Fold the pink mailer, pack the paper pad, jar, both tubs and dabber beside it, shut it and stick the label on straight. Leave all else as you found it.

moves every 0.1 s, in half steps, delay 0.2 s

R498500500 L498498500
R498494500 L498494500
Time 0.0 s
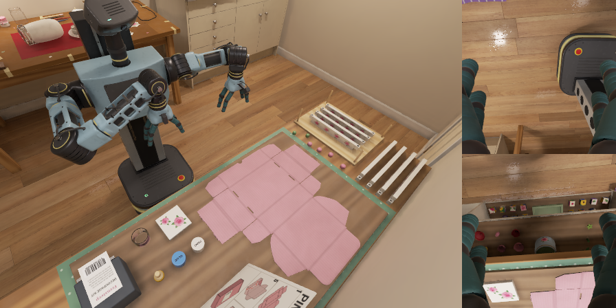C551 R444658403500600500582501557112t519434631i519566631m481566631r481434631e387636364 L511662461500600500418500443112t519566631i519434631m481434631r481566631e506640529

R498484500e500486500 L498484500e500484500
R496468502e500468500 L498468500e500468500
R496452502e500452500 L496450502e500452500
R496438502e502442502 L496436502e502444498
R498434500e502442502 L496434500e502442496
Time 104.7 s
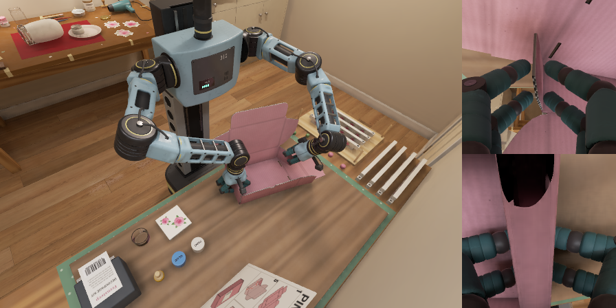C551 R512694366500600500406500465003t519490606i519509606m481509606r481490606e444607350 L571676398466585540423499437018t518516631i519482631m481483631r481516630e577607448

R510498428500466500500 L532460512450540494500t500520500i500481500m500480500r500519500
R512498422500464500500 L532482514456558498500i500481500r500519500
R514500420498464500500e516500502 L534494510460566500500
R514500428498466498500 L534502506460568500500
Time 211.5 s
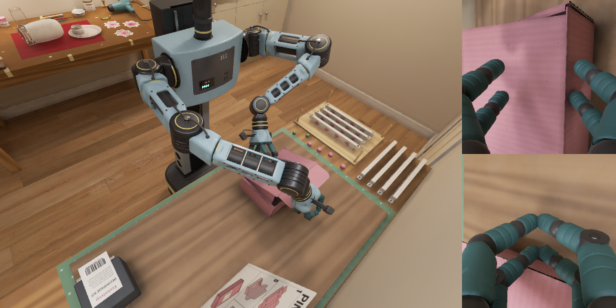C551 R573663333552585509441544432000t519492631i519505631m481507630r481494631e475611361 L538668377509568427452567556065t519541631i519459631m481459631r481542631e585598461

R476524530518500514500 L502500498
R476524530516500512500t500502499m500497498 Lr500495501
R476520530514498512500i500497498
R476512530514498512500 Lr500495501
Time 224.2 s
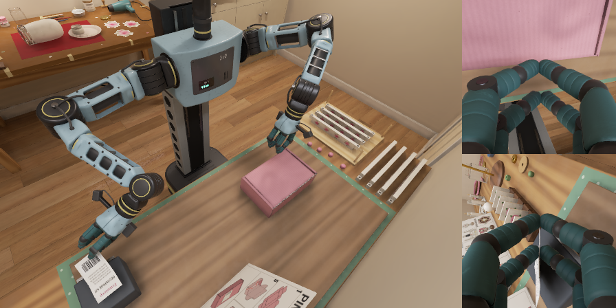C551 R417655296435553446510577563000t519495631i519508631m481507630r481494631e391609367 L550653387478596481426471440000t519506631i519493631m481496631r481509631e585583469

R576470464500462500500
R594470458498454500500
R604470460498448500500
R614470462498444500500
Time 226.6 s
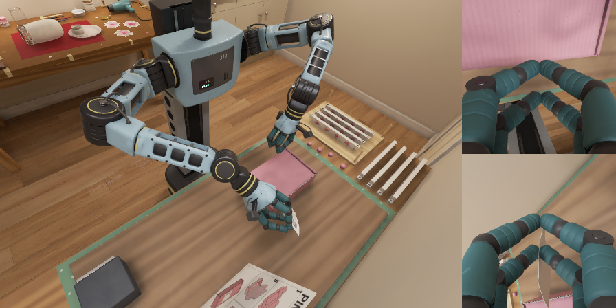C551 R545639312577554465438576481000t519495631i519508631m481507630r481494631e429595351 L550653387478596481426471440000t519507630i519494630m481496630r481509630e585582469

R566522606500436496500
R556524604500436496500 Lt500498499
R546526602502438498500
R538526600502440498500
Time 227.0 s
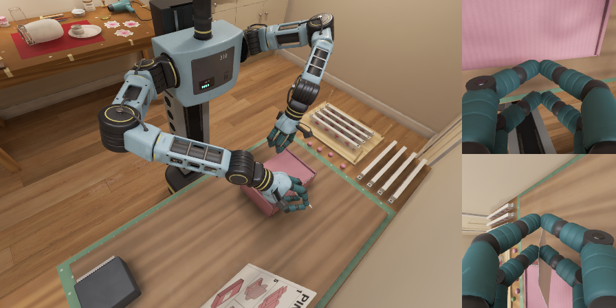C551 R558642330584554495449576460000t519495631i519508631m481507630r481494631e437599350 L550653387478596481426471440000t519507630i519494630m481496630r481509630e585582469

R528526594502442498500
R522526588500444498500
R514526580500448498500
R508524574500452498500
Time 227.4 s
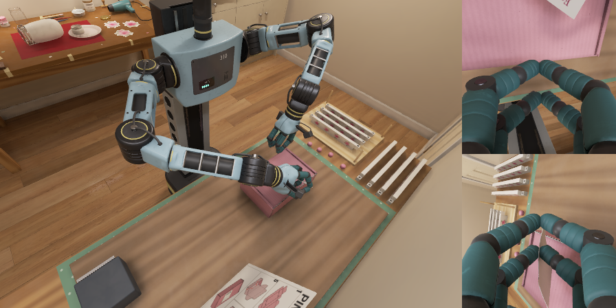C551 R565647347581553525466576445000t519495631i519508631m481507630r481494631e444610350 L550653387478596481426471440000t519507630i519493630m481496630r481509630e585582469

R504516556502464498500
R500508534
hold
R498500504500498500500
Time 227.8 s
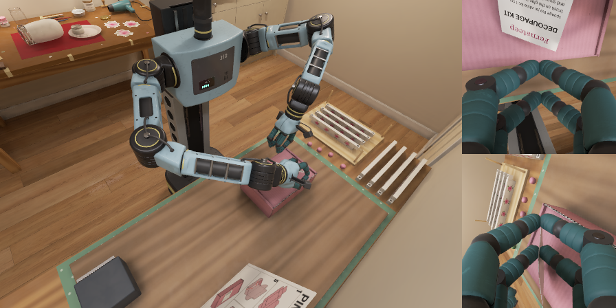C551 R566651358572553544482577439000t519495631i519508631m481507630r481494631e451617352 L550653387478596481426471440000t519507630i519493630m481496630r481509630e585582469

hold
hold
R498522502 L500502500
R498546502 L502504500
R498564502 L502506500
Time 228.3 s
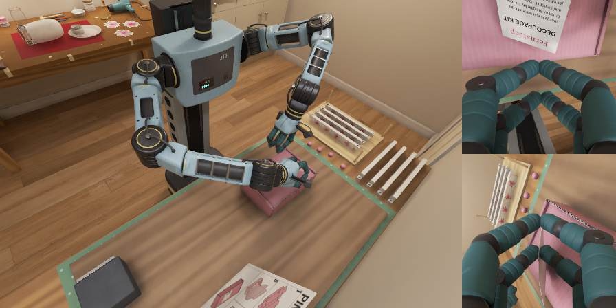C551 R566651359572552546483577439000t519495631i519508631m481507630r481494631e452618352 L550652387478596481426471440000t519507630i519493630m481496630r481509630e585582469

R500566502 L502506498
R500556502 L500508498
R500542502 L500508498
R498524502
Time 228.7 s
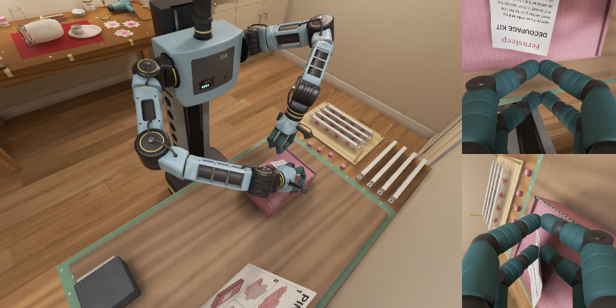C551 R566660359571552546483577439000t519495631i519508631m481507630r481494631e453622353 L550653387478596481426471440000t519507630i519493630m481496630r481509630e585583468

hold
hold
hold
R498498502500492500500
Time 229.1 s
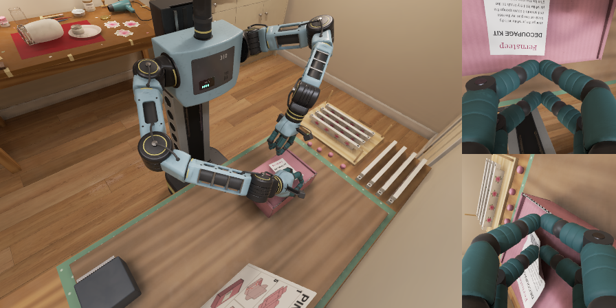C551 R566666359572552546483577439000t519495631i519508631m481507630r481494631e453625354 L550655386478596481426471440000t519507630i519493630m481496630r481509630e585584468

R496498502500484500500
R498498504500484500500
R498498504
hold
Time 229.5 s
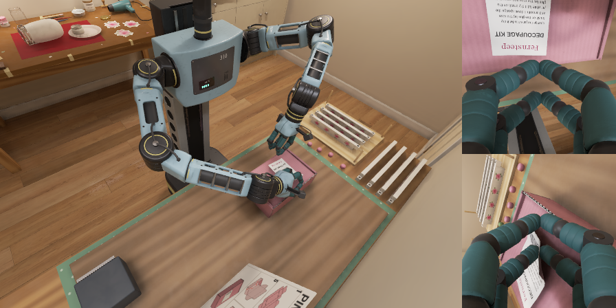C551 R566666359570553549485577438000t519495631i519508631m481507630r481494631e455625354 L550655386478596481426471440000t519507630i519493630m481496630r481509630e585584468

hold
hold
L508520490
L518544478
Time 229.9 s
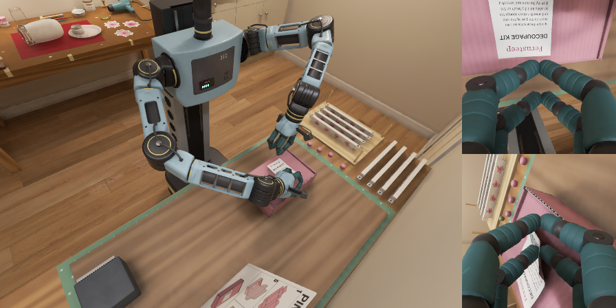C551 R566666360568553552488577438000t519495631i519508631m481507630r481494631e456625355 L550655386478596481426471440000t519507630i519493630m481496630r481509630e585584468

L526562468
L526564468
L518556478
L510544490
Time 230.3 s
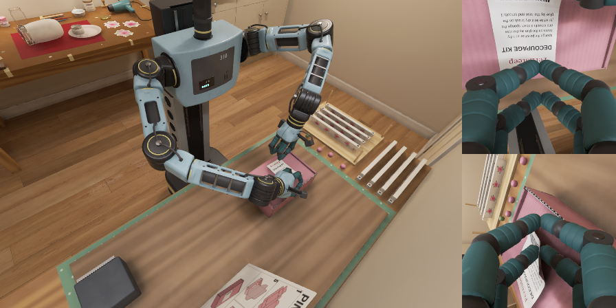C551 R566666360568553552488577438000t519495631i519508631m481507630r481494631e456625355 L553660383477596482426471440000t519507630i519493630m481496630r481509630e585587465

L502534498
L500526500
L500520500
L500518502
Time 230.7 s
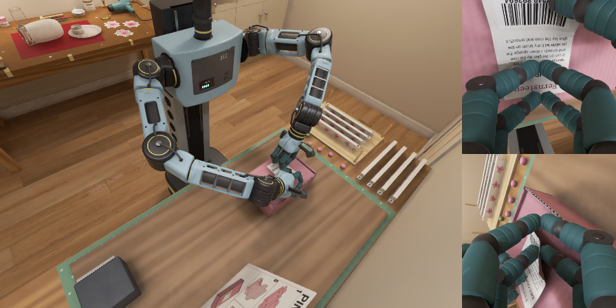C551 R566666360568553552488577438000t519495631i519508631m481507630r481494631e456625355 L555669380477596482426471440000t519507630i519493630m481496630r481509630e584592461

L498518502e496504492
L498518502m500501500
Lt500498499
L496516500
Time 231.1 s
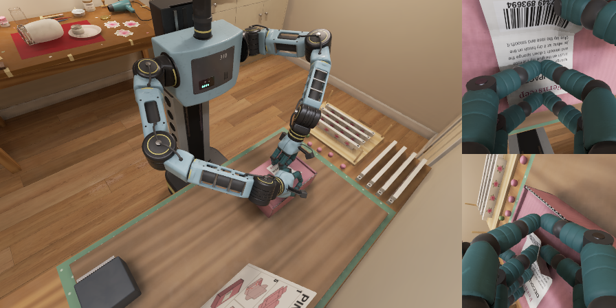C551 R566666360568553552488577437000t519495631i519508631m481508631r481494631e456626355 L556671380478596481426471440000t519508630i519496629m481498628r481510630e584593461

Li500500501
Lm500499501
Lt500498499i500499500r500496498
Li500499500
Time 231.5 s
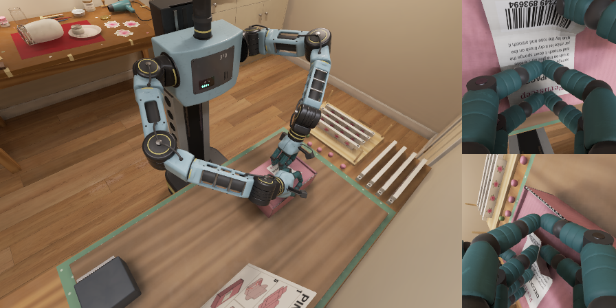C551 R566666360568553552488577437000t519495631i519508631m481508631r481495631e456626355 L556671380478596481426471440000t519509630i519497628m481499628r481511631e584593461

Li500499501
Lm500498502
Rt500500499i500498498m500496498r500503498 Li500498502
Rt500494500i500503500m500501500r500497500
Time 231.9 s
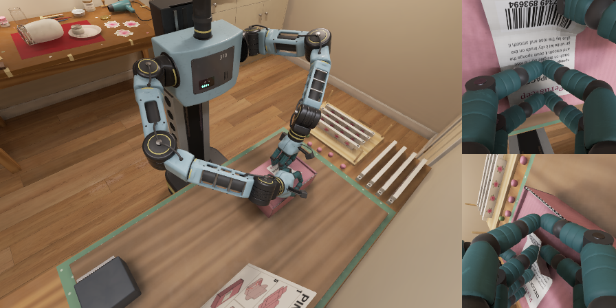C551 R566666360568553552488577437000t519495631i519508631m481508631r481495631e456626355 L556671380478596481426471440000t519509630i519496627m481499627r481511630e584593461

Rt500488500i500509500m500506500r500492500 Lr500496499
Rt500488501i500510501m500507501r500490501
Rm500507500
Rt500497500i500503500m500505500r500495500 Lt500498499i500498501
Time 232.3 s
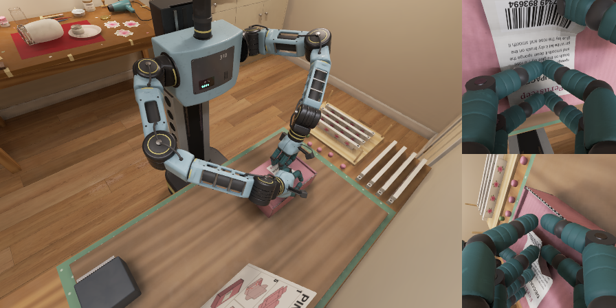C551 R566665360568553551488577437005t519490630i519511630m481510631r481492631e456626355 L556671380478596481426471440000t519509630i519496628m481499627r481512630e584593461

Rm500504500
Rt500501500 Lt500499499
Lm500497502
Ri500499500
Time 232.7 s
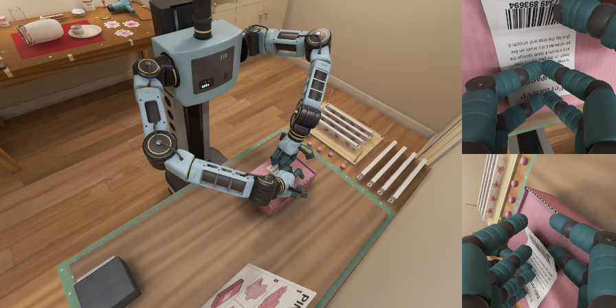C551 R566665360568553551488577437019t519482631i519518631m481516631r481484631e456626355 L556671380478596481426471440000t519509630i519496627m481499627r481512631e584593461

Lt500498500
Rt500501500
hold
Rm500500499
hold
Rm500499500
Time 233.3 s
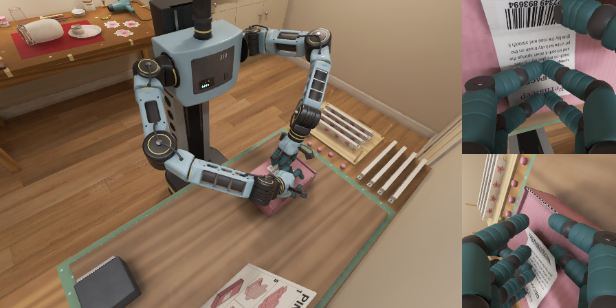C551 R566665360568553552488577437017t519484631i519517631m481518631r481484631e456626355 L556671380477596481426471440000t519509630i519496627m481499627r481512631e584593461

R500500498
R502500496 Lm500497502
R504500494
R506500490m500499500
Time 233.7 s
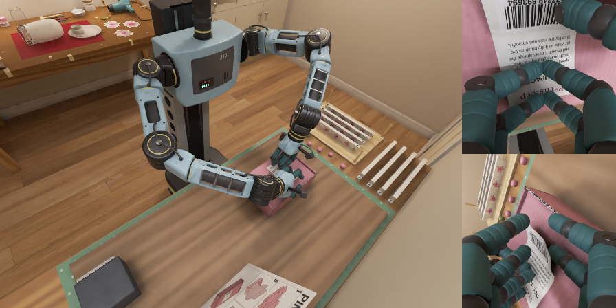C551 R566666360568553551488577437017t519484631i519517631m481517631r481484631e456626355 L556671380478596481426471440000t519509630i519496627m481499627r481512631e584593461

R506498488
R506498486
R508498484 Lr500497499
R508498484
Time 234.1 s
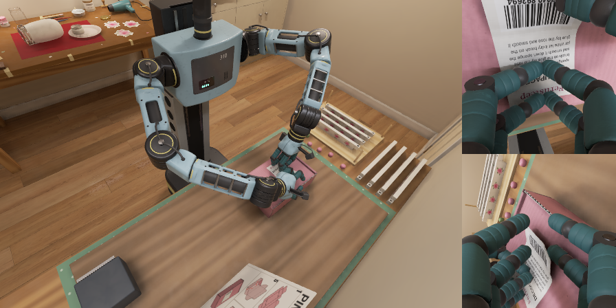C551 R567666358568553552488577438017t519484631i519517631m481516631r481484631e458626355 L556671380478596481426471440000t519509630i519496627m481499627r481512631e584593461

R508498480
R506496478
R504494474
R500490472
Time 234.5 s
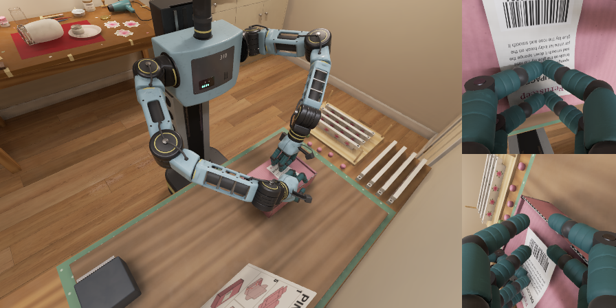C551 R568665356568553552488577437017t519484631i519517631m481516631r481484631e461625356 L556671380478596481426471440000t519509630i519496627m481499627r481512631e584593461

R500492476
R498494484 Lm500496502
hold
hold
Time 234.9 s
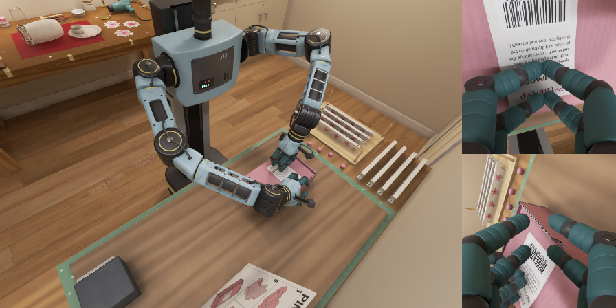C551 R569664351568553552488577438017t519484631i519517631m481516631r481484631e464625357 L556671380478596481426471440000t519509630i519496627m481499627r481512631e584593461

hold
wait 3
R498502498
Lr500497499
hold
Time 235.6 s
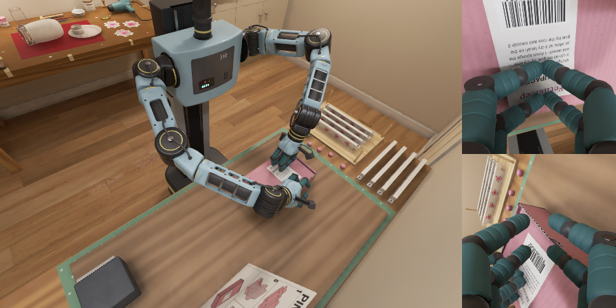C551 R569664350568553552488577437017t519484631i519517631m481516631r481484631e464624358 L556671380478596481426471440000t519509630i519496627m481499627r481511631e584593461

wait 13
Lt500498499
Li500499502
hold
hold
hold
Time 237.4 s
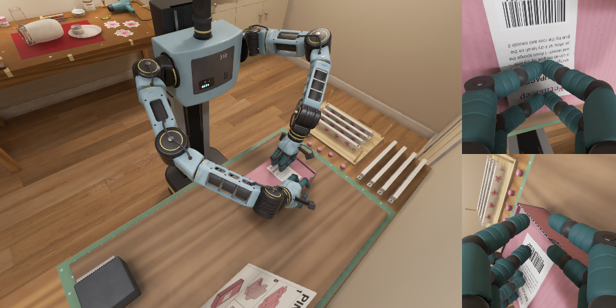C551 R569664350568553552488577437017t519484631i519517631m481516631r481484631e465624358 L556671380478596481426471440000t519509630i519496627m481499627r481511631e584593461

hold
hold
hold
hold
hold
Li500498502
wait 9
Lt500499500
hold
hold
hold
Lt500498499
hold
hold
hold
hold
hold
hold
hold
Lr500498499
hold
hold
hold
Lr500497499
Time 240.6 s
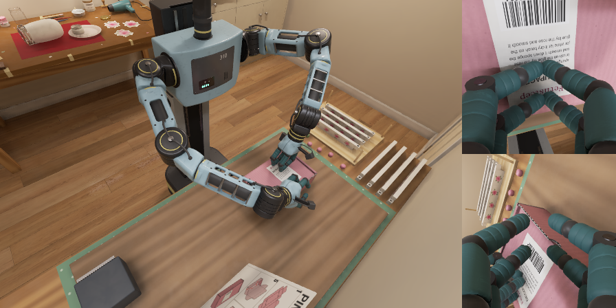C551 R569664350568553552488577437017t519484631i519517631m481516631r481484631e465624358 L556671380478596481426471440000t519509630i519497627m481499627r481512630e584593461

hold
hold
hold
hold
hold
hold
hold
hold
hold
hold
Li500497502
hold
hold
hold
hold
hold
hold
hold
hold
hold
hold
Lm500497502
hold
hold
hold
hold
hold
hold
hold
hold
hold
Lr500496499
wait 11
L498512502502504500500
L498512502502508500500
L498512502500512500500
L500512502500512500500
L500512502500512500500
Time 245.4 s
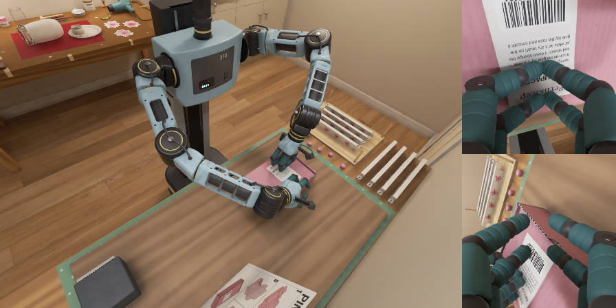C551 R569664350568553552488577437017t519484631i519517631m481516631r481484631e464624358 L556671380477596481425471441000t519509630i519496627m481499627r481512631e584593461

L500512502502510500500
L500512502502508500500
hold
hold
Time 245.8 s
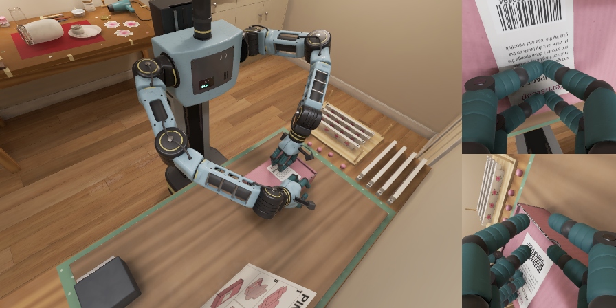C551 R569664350568553552488577437017t519484631i519517631m481516631r481484631e464624358 L556671380476595483421470446000t519509630i519496627m481499627r481512631e584594461

Lm500498503
hold
Li500497502m500498502r500495498
Lm500497502
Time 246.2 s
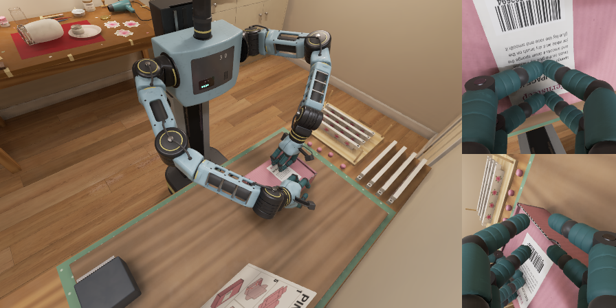C551 R569664350568553552488577437017t519484631i519517631m481516631r481484631e464624358 L556671380475595483421470447000t519509630i519497627m481499627r481512631e584594461

L498512502
hold
hold
hold
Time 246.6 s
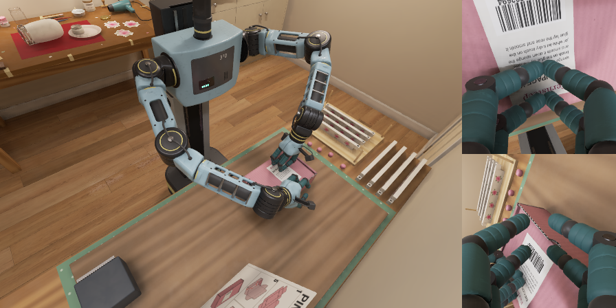C551 R569664350568553552488577437017t519484631i519517631m481516631r481484631e465624358 L556671380475595484420470447000t519510630i519497627m481500627r481512631e584594461

hold
hold
Lt500499500
hold
hold
Lt500498499
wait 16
L498514502500512498500
L500514502500524498500
L500514502500532500500m500496502
L502514502500536500500
L502514500500534500500
L500514500500532498500m500496502
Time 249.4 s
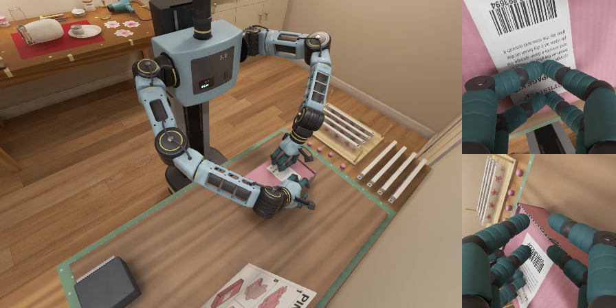C551 R569664350568553552488577437017t519484631i519517631m481516631r481484631e464624358 L556671380474596486415470456000t519510630i519497627m481500627r481513631e584596460

L500514500502522498500
hold
hold
Lm500497502r500493498
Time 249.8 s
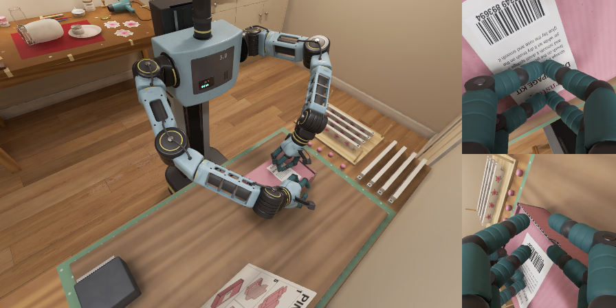C551 R569664350568553552488577437017t519484631i519517631m481516631r481484631e464624358 L556671380472595490409470471000t519510630i519497627m481500627r481514631e584598458

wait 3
Lr500492498
hold
Lm500498502
hold
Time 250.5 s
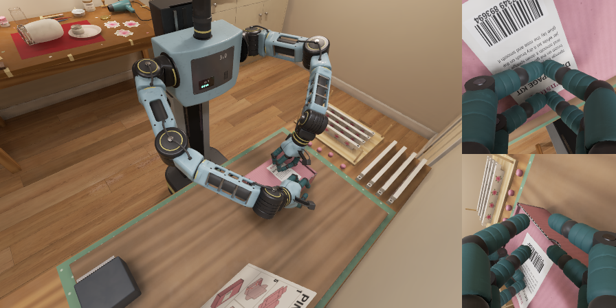C551 R569664350568553552488577437017t519484631i519517631m481516631r481484631e465624358 L556671380472596491409470472000t519510630i519497627m481500627r481514631e583598458

hold
Lm500498502
Li500497502
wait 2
Lm500498502r500491497
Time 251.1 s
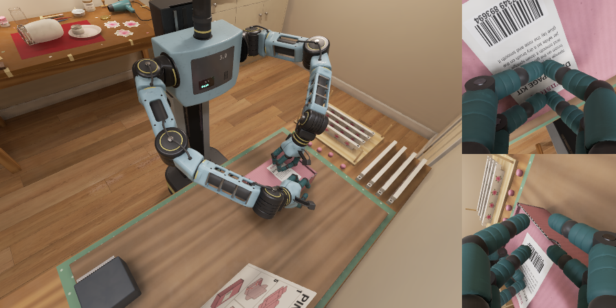C551 R569664350568553552488577437017t519484631i519517631m481516631r481484631e465624358 L557671380472596492408470473000t519510630i519497627m481501627r481514631e583598458

Lr500491497
hold
hold
Lm500498502
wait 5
Lt500498499m500498502
hold
hold
Lr500491498
Lt500498500
hold
hold
hold
R484466494492500510500 L498514502498488498500
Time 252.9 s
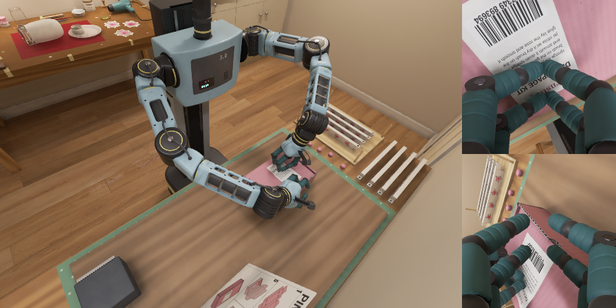C551 R569664350568553552488577437017t519484631i519517631m481516631r481484631e464624358 L557671380472596492409470473000t519510630i519497627m481501627r481513631e583598458

R464432486484500520500 L496512502498474498500
R444408480478500528500e456414470 L494512500500464498500
R432408476478500532500t500494500i500506500m500507500r500494500e458412476 L492512498500462498500i500498502
R422416470478500532500t500482500i500518500m500518500r500482500e458414482 L492512498500460500500t500498499e500492500
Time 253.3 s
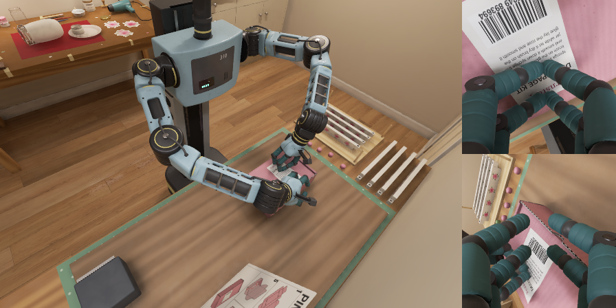C551 R565657349564560548483573433017t519484631i519517631m481516631r481484631e462621356 L557671380473596489411470465000t519509630i519497627m481501627r481512631e584597458

R418424466478500532500t500471500i500529500m500529500r500471500 L492510498498460500500e500484506
R420432468478500530500t500465500i500536500m500536500r500464500 L490510498500460500500r500494498
R426442472482500528500t500469500i500533500m500533500r500467500 L492510494500462498500m500498502
R442456478486498522500i500524499m500525499r500475499 L506510484500472498500
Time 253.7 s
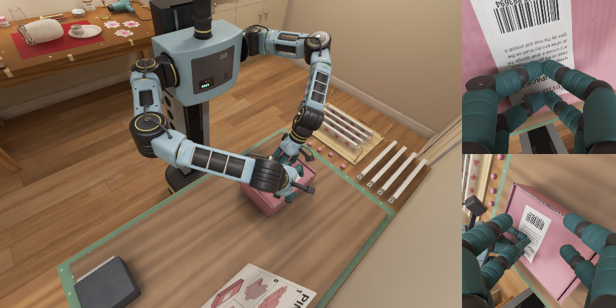C551 R553644343552576539471559425058t519462632i519536632m481536632r481464632e454606352 L556671380475595483421470446000t519509630i519497628m481500628r481512631e584595460

R460470486490498514500t500489499 L520510470m500498501
L534512460
R492494496498500504500 L540512456r500495497
L542512456m500498501
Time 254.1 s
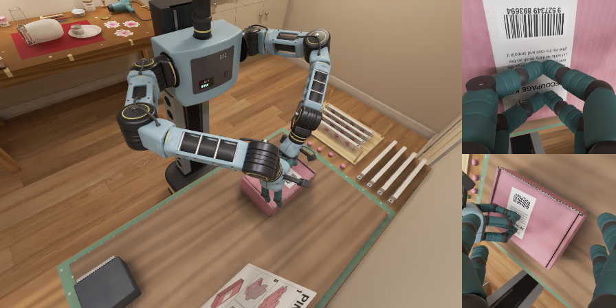C551 R544637340544584533465549420111t519436631i519564631m481564631r481436631e449599351 L557671378479596480430471435000t519509630i519497628m481500628r481512631e583593459

L540512460r500495498
L528512472m500497502
L516510484
L506494494
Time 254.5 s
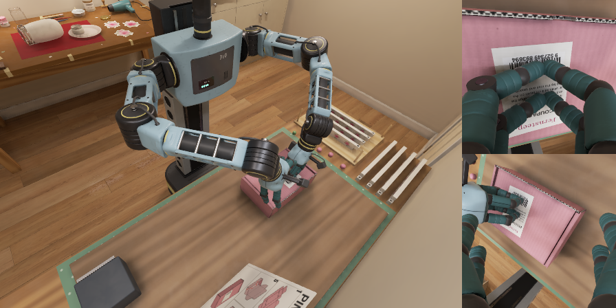C551 R542636339543585532464548420112t519434631i519566631m481566631r481434631e449598351 L564672370478596480430471435000t519510630i519498627m481500627r481512631e581597454

L502478498i500496502m500496502r500495498
L500476500504500494500t500505500i500489503m500489503r500502499
L498480502508500490500t500518502i500478503m500478503r500514501
L496488504512500486500t500525501i500473502m500473502r500522501
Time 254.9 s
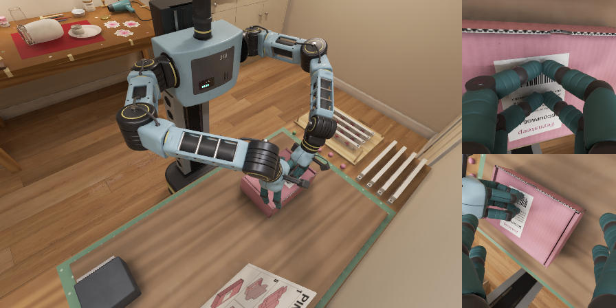C551 R543637339542585532464548420112t519434631i519566631m481566631r481434631e449598351 L565670368479596480430471435000t519509630i519494629m481497629r481511630e580598453

L494494502512500486500t500519500m500478501
L496498502514500486500t500509499r500511500
L496498500514500484500t500501500i500496500m500495500r500504500
L496498502514500484500t500499500
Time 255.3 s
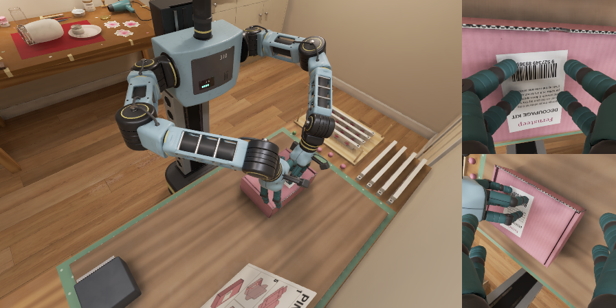C551 R543636339543585532464548420112t519434631i519566631m481566631r481434631e449598351 L565668368486598487428480433047t519533631i519469631m481471632r481530631e577595451

L496498502512500484500i500501500
L498498502512500484500t500499500m500501500r500499500
L498498502512500486500t500499500i500502500
L498506502510500490500t500499500
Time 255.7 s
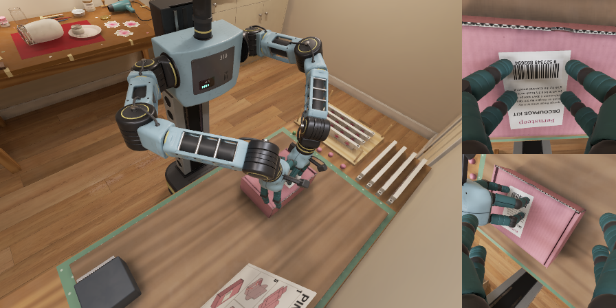C551 R543636339542585532464548420112t519434631i519566631m481566631r481434631e449598351 L565668368495600495427492432049t519532631i519467631m481468631r481532631e573594446

L498516502t500499500
L498522504t500499500
L496522506t500498500i500501500r500499500
L486514518t500499500
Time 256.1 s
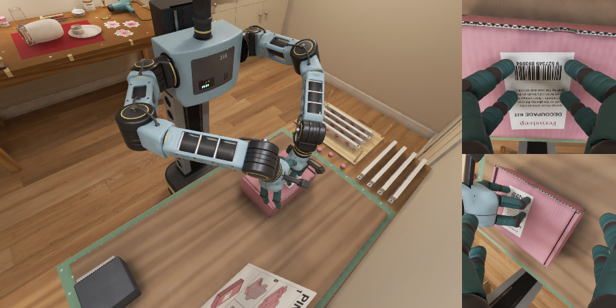C551 R543636339543585532464548420112t519434631i519566631m481566631r481434631e449598351 L565670368500600500427500432046t519531631i519469631m481469631r481531631e569595443

L472512532m500501500
L462512544e516476520
L458512550
L456512552
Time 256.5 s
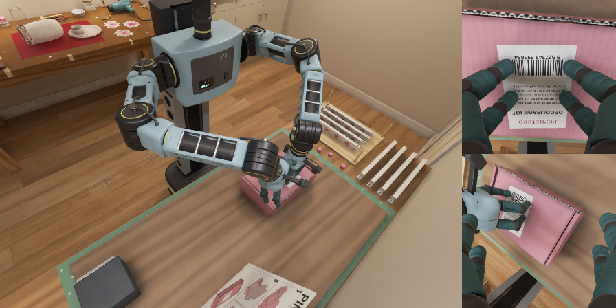C551 R543636339543585532464548420112t519434631i519566631m481566631r481434631e449598351 L562671371500600500427500432045t519530631i519469631m481470631r481530631e570594443

L458510550
L468512538
L482510524
L492496512m500498502
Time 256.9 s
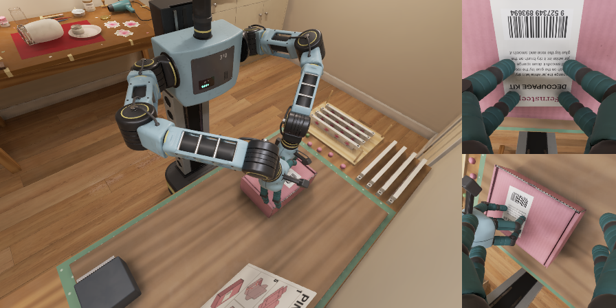C551 R543636339543585532465548420112t519434631i519566631m481566631r481434631e449598351 L555670378500600500427500432045t519530631i519469631m481471630r481529630e572589447

L496480508r500502502
L498478504m500497502
Lm500499500r500501500
Lr500499499
